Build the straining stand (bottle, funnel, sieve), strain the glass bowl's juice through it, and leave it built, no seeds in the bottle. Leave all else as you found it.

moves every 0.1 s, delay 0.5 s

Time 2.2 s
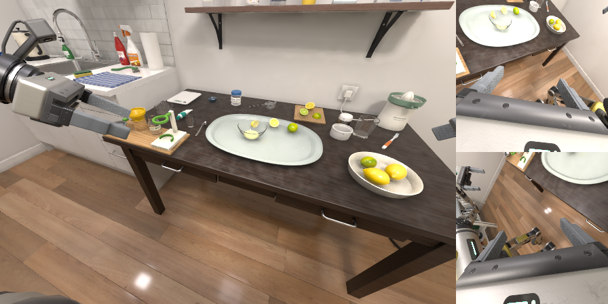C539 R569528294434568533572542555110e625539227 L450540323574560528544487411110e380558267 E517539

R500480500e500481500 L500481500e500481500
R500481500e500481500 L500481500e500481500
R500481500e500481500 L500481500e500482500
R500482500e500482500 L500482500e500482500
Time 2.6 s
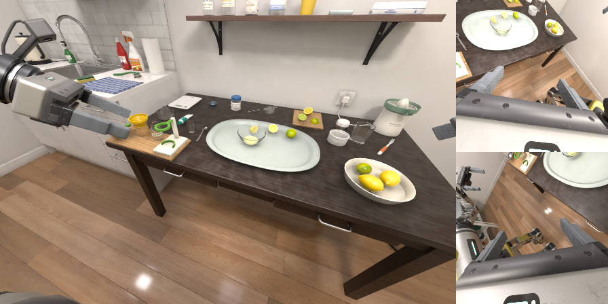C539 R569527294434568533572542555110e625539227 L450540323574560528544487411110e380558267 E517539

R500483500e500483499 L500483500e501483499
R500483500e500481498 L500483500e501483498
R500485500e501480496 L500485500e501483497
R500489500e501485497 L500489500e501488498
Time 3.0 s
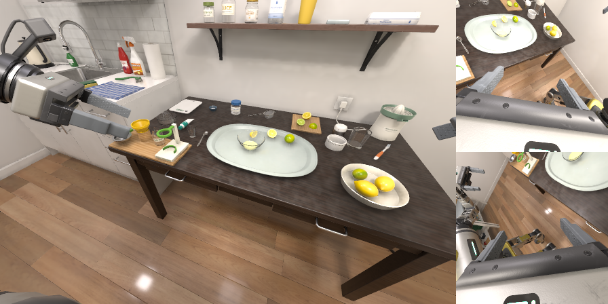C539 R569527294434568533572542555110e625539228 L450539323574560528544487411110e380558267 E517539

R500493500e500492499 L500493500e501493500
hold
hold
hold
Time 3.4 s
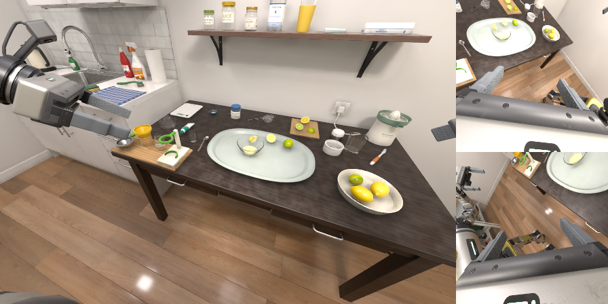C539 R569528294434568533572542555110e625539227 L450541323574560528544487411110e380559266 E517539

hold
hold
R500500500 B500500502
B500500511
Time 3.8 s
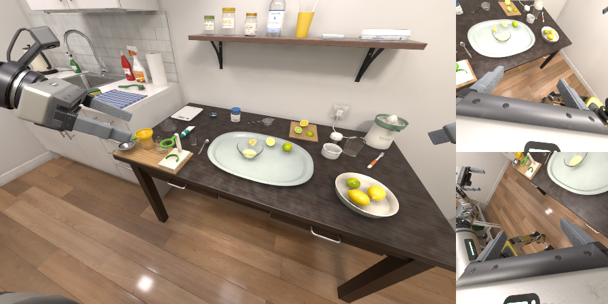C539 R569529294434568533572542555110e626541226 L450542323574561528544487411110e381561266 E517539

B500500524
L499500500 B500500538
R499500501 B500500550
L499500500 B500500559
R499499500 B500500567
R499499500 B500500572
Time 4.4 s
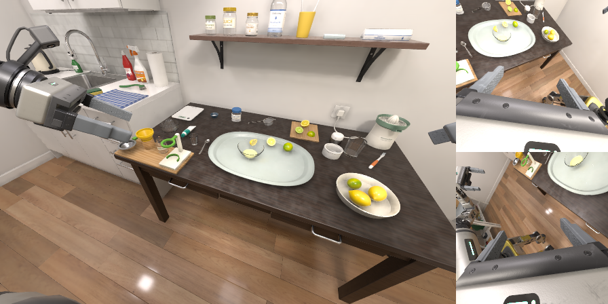C539 R569529294434568533572542555110e625541228 L450542323574561528544488411110e380561265 E517539

B500500575
B500500575
L500500499 B500500573
B500500569
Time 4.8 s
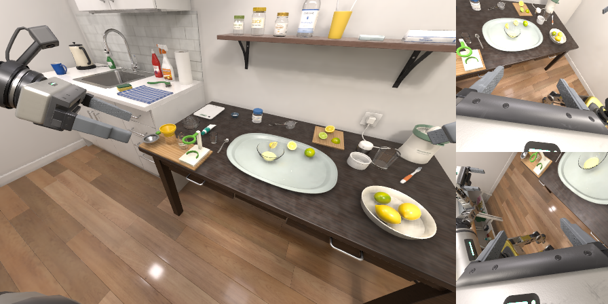C539 R568529294434568533572542555110e625541230 L449542323574560528544488411110e379561263 E517539

B500500561
B500500551
B500500540
R501500499 L501499501 B500500528
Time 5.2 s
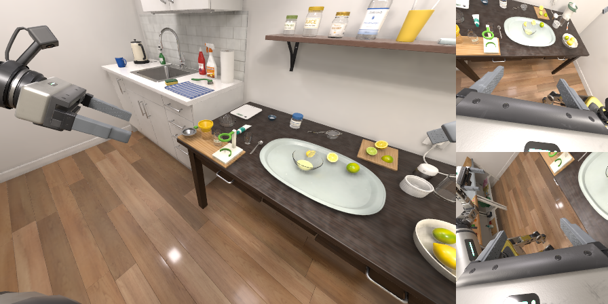C539 R568529294434568533572542555110e625541230 L449542323574560528544487411110e380561263 E517539

B500500514
R501500499 L501500500 B503500504
L501500500 B511500501
B522500502
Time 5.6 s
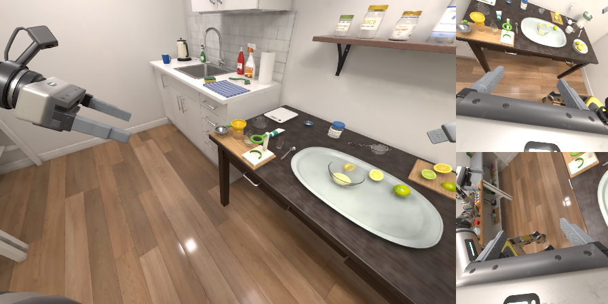C539 R568529294434568533572542555110e625541229 L449542322574560528544487411110e380561265 E517539

B534500504
B544500506
B552500507
B558501507
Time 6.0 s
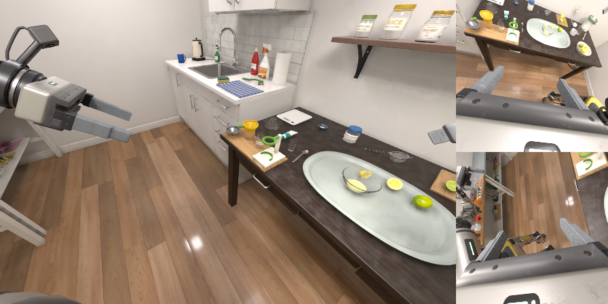C539 R569529294434568533572542555110e626541228 L450541323574560529544488411110e381561268 E517539

B563501507
B566501508
B567500509
B566500509
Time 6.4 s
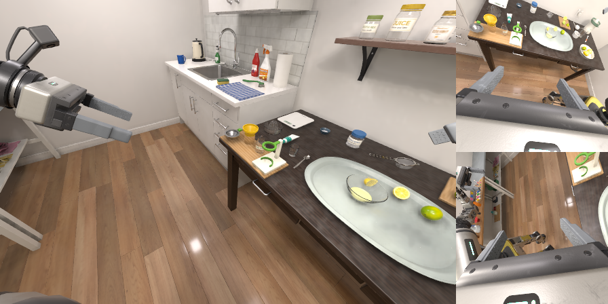C539 R569529294434568533572542555110e626541230 L450541323574560529544488411110e382561269 E517539

B563500508
R500500500 B558501507
B552501506
B544500505
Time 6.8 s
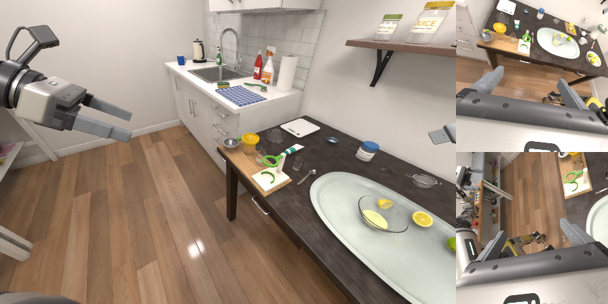C539 R569529294434568533572542555110e627541230 L450541323574560528544488411110e382561269 E517539

B535500504
B525500503
B514500502
B504500498
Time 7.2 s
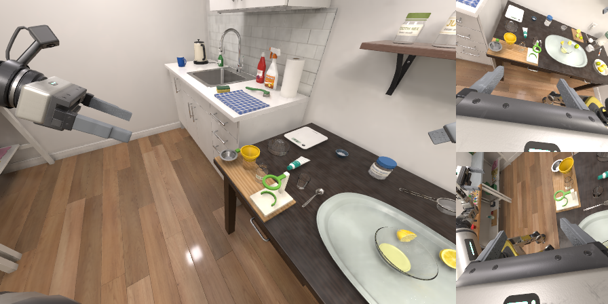C539 R569529294434568533572542555110e626541229 L450541323574561528544487411110e381561268 E517539

B499500487
B499500470
R501500500 L501500500 B500500454
R502500500 L502501501 B501500442
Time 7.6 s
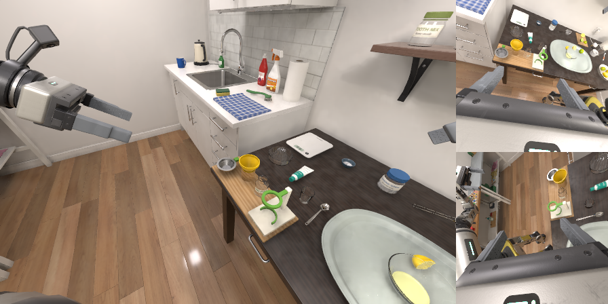C539 R569529294434568533572543555110e626541227 L450542323574561528544487411110e381561266 E517539

R501500499 B501500435
L501500500 B500500431
B500500431
B500500435
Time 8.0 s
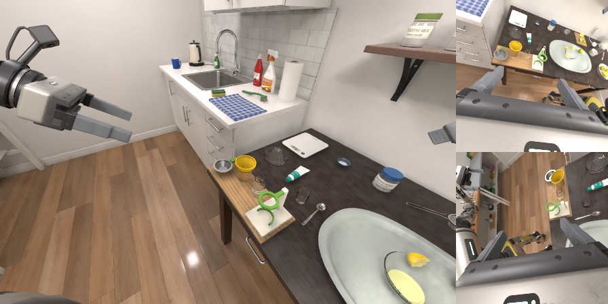C539 R569529294434568533572542555110e626541224 L450541323574560528544488411110e382561269 E517539

B500500445
B500500457
B500500472
L499500500
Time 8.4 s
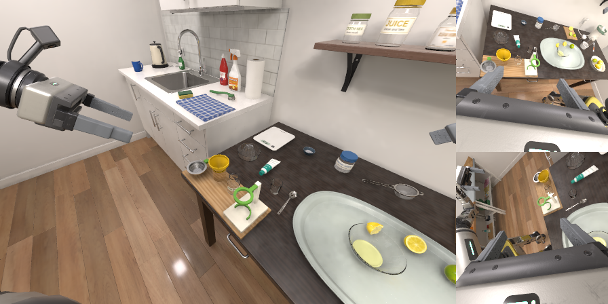C539 R569529294434568533572542555110e626541223 L450542323574561528544487411110e382561269 E517539

R499500501 L498500500
hold
hold
hold
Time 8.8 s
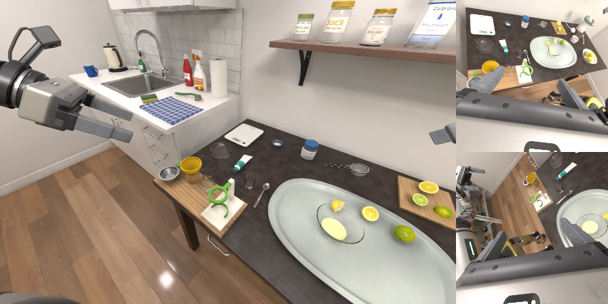C539 R569529294434568533572542555110e626541225 L450542323574561528544487411110e381561267 E517539

E498502
E486516
E468538
E456553
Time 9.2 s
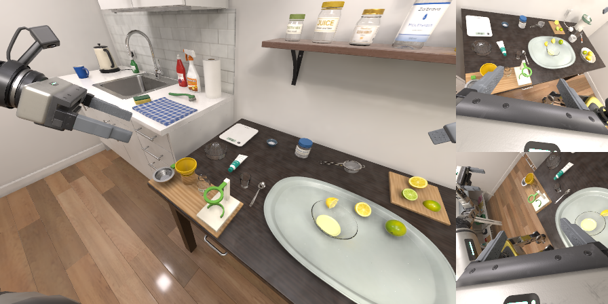C539 R569529294434568533572542555110e626541226 L450542323574560528544487411110e381561266 E517539

E460549
hold
hold
hold
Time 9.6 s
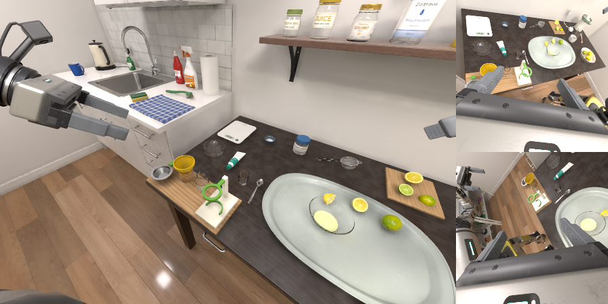C542 R565528298433568530569542559110e625539233 L445540321573560532548487413110e379560261 E514542

hold
hold
hold
hold
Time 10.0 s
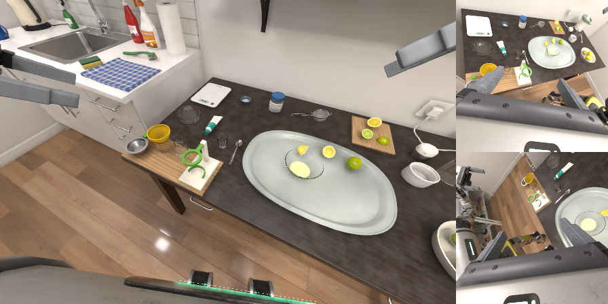C552 R555525309429568520560542568110e624536253 L433537315568560542560487421110e376556247 E506552

L501509503501499500466
L502519506501497500500
L504531509502496500500
L504540513503495500500
L505547515504494499500
L505551516504493499500
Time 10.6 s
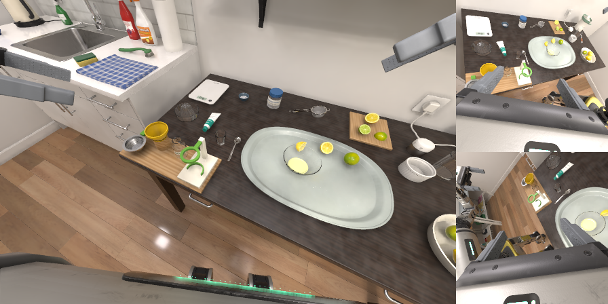C552 R555524309429568520560542568110e623536253 L433538315567560543561488421093e376557246 E506552

L505553516504492500500
L505553516504492500500
L506552516504493500500
L505552517504493500500
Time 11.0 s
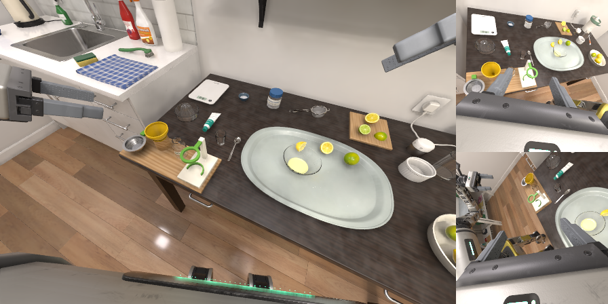C552 R555524309429568520560542568110e624536253 L435554320564558550566491425076e382568240 E506552

L505552516503493500500
L505553516503493500500
L505553516504492500500
L505551516504492500500
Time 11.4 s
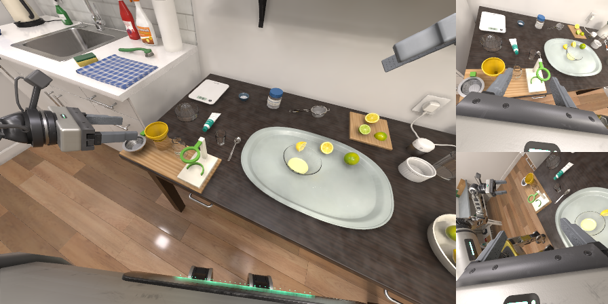C552 R555524309429568520560542568110e624536253 L437577327559554560574494433076e391579231 E506552

L504545514503494500500
L503538512503495500500
L502527508502496500500
L502517505501497500500
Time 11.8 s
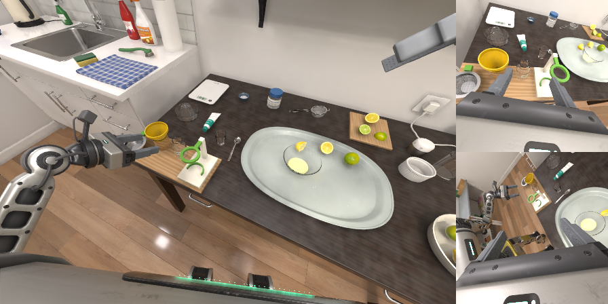C552 R555524309429568520560542568110e624536253 L439600335552551569580498441076e402587227 E506552

L501508502
hold
hold
hold
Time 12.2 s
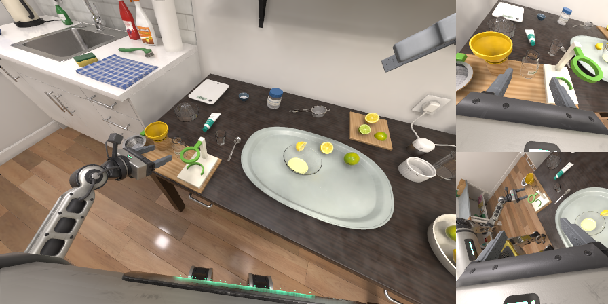C552 R555524309429568520560542568110e624536253 L441616340547547575585500447076e410592227 E506552

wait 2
L502505506
L506511512
L510517518500499499500
L513520522
L513518522
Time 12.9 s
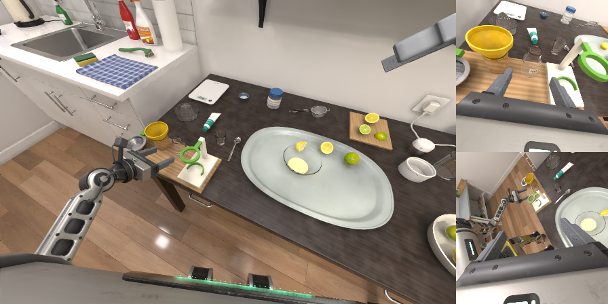C552 R555524309429568520560542568110e624536253 L441618340546547575585500448076e411593227 E506552

L512513521
L511508520
L511505519
L509504516500499500500
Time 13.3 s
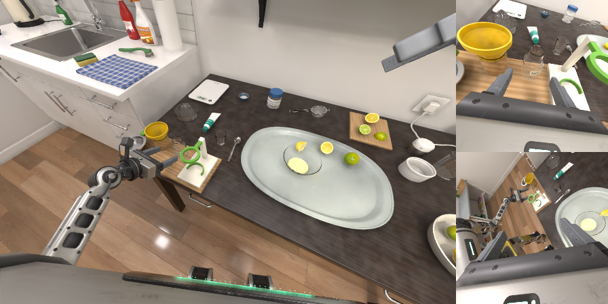C552 R555524309429568520560542568110e624536253 L444624346546547576586499449076e415596234 E506552

L507503511
L503501506
L501500502
hold
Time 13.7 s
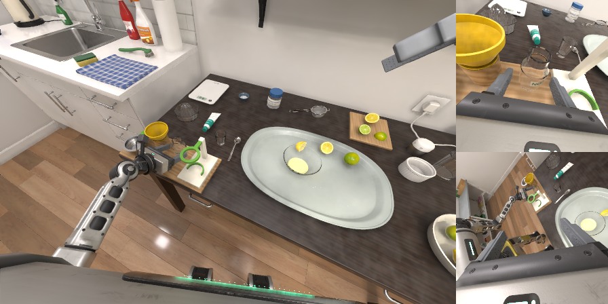C552 R555524309429568520560542568110e624536253 L450629355545547576586500449076e419597243 E506552

L500500500500500500460
L500500500500500500460
L500500500500500500460
L500500500500500500490
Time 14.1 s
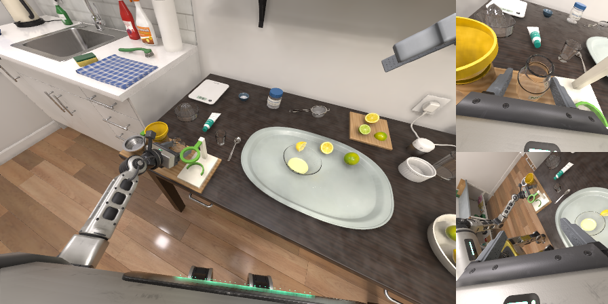C552 R555524309429568520560542568110e624536253 L452630359545547576586499450076e421598246 E506552

L500500500500500500490
L500500500500500500490
hold
hold
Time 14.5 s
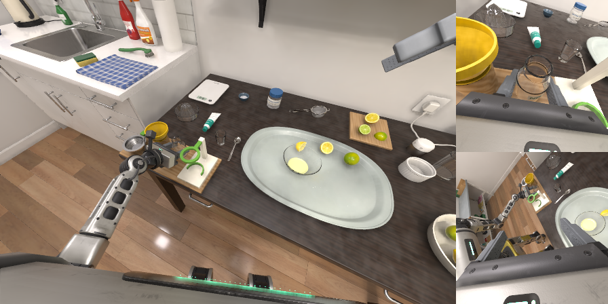C552 R555524309429568520560542568110e624536253 L452630359545547576586500450055e421598246 E506552

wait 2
L499493497
L497486494
L495480490500501500500
L494478486500503500500
L494484478501508500500e482494484
L494492470501512500500
L494497470500512500500
L495499474500510500500
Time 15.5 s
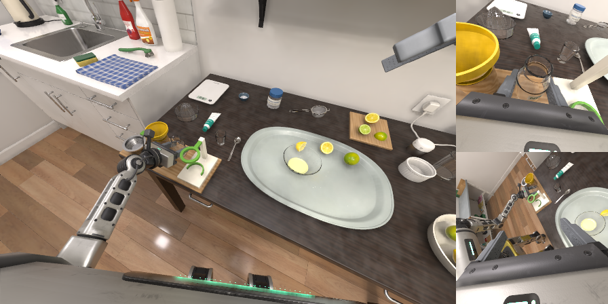C552 R555524309429568520560542568110e624536253 L451626358545547576586499449055e420597243 E506552

L496500482500508500500
L498501488500505500500
hold
L500500498500501500500
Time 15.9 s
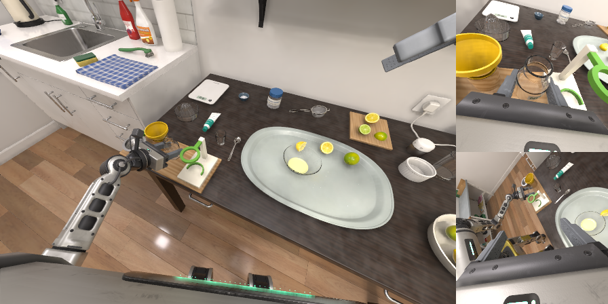C552 R555524309429568520560542568110e624536253 L448620347554547570579500439055e410594236 E506552

L500499500
hold
hold
L503501493500502500500
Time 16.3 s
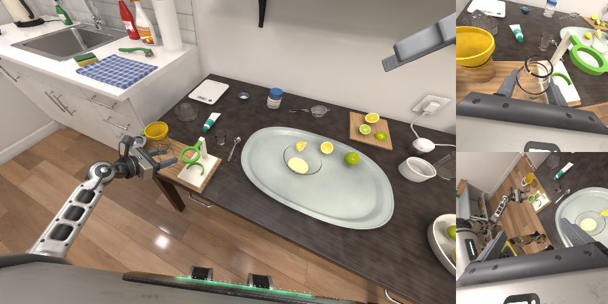C552 R555524309429568520560542568110e624536253 L447621340560547565573500432055e407591233 E506552

L507502485500505500500
L512503476500509500500
L517503471500512500500
L523505471500512500500
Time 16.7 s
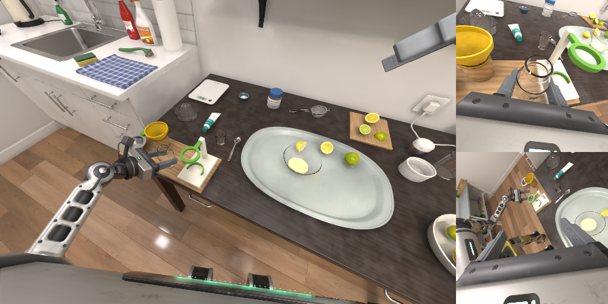C552 R555524309429568520560542568110e624536253 L447620340561547564573500431055e407591233 E506552

L528506475500511500500
L531506484500508500500
L530506493500506500500e511507505
L523504506500504500500e512508513
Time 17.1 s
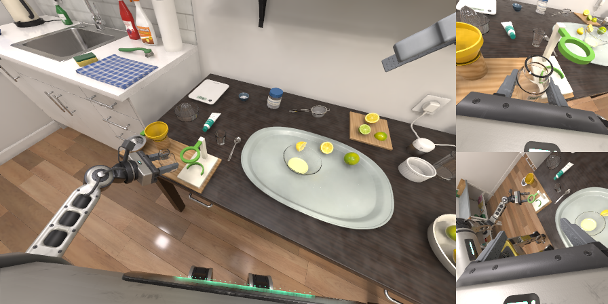C552 R555524309429568520560542568110e624536253 L451621332566547558566500425055e405590228 E506552

L517502515
L513501520
L510502520
L507502515
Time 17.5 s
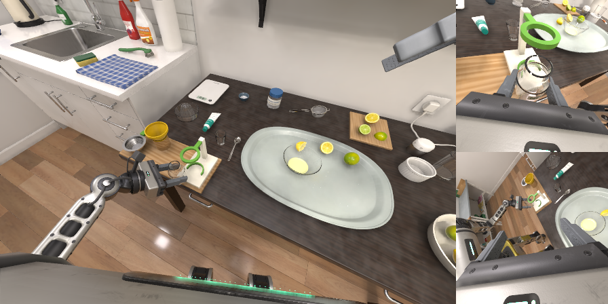C552 R555524309429568520560542568110e624536253 L463624323574547548554500416055e407591227 E506552

L504503509500500500500
hold
hold
hold
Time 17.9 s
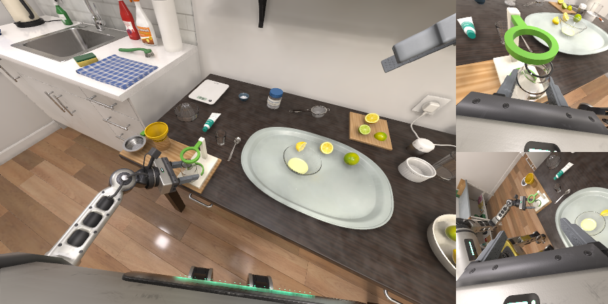C552 R555525309429568520560542568110e624536253 L470625330575547546552500415055e411594236 E506552

L500501500500500500526
hold
L500500500
hold
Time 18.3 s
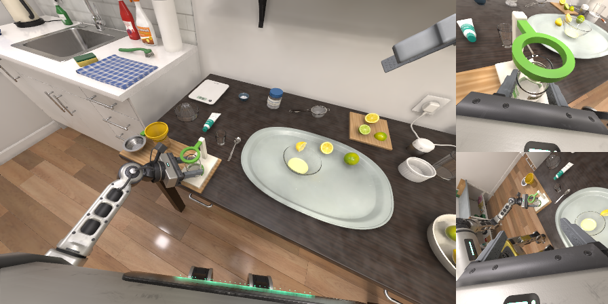C552 R555525309429568520560542568110e624536253 L472626333575547546552500415055e412595238 E506552

L496499498
L490498494
L482497489
L474496485
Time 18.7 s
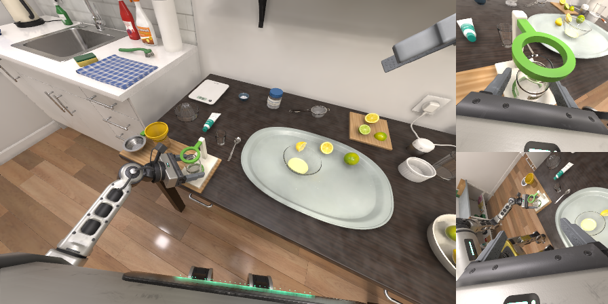C552 R555525309429568520560542568110e624536253 L472626333575547546552500415081e412595238 E506552

L469493485499499501530
L466488489498498502500e482488486
L465482498496496504500e480487493
L464476508493493507500e476484504
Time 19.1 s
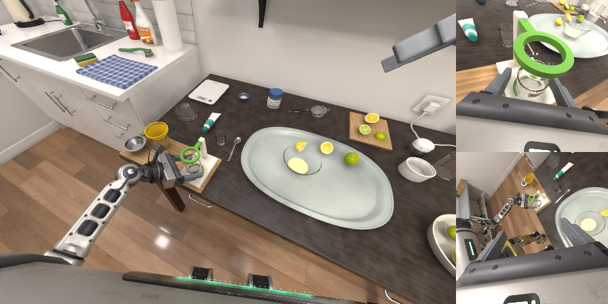C552 R555525309429568520560542568110e624536253 L469626331575547546552500415081e410593235 E506552

L463472515492491509500e475482513
L463471521492490510500
L466474526491490510500
L469479533491490510500
